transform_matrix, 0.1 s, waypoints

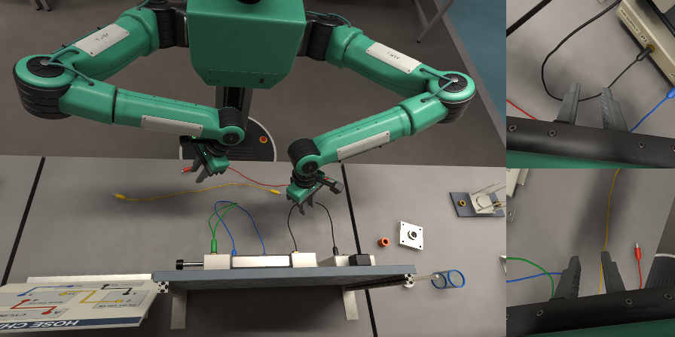R 478 -126 176, 21 -40 -89, -89 -46 0, 28. L 568 200 152, 33 27 -91, 65 -76 0, 28. Base. Camera 828 -72 939, -44 13 -89, 3 99 13
right matrix: 0.412 -0.886 0.214 0.478 -0.790 -0.464 -0.400 -0.126 0.454 -0.004 -0.891 0.176; gripper: 0.028
left matrix: 0.691 0.646 0.325 0.568 0.586 -0.763 0.271 0.200 0.423 0.004 -0.906 0.152; gripper: 0.028
base: 0.000 0.000 0.000

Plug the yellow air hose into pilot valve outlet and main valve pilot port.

right matrix: 0.281 -0.948 0.146 0.487 -0.846 -0.317 -0.430 -0.173 0.454 -0.003 -0.891 0.157
left matrix: 0.609 0.740 0.286 0.547 0.671 -0.673 0.312 0.183 0.423 0.002 -0.906 0.141
base: 0.000 0.000 -0.001
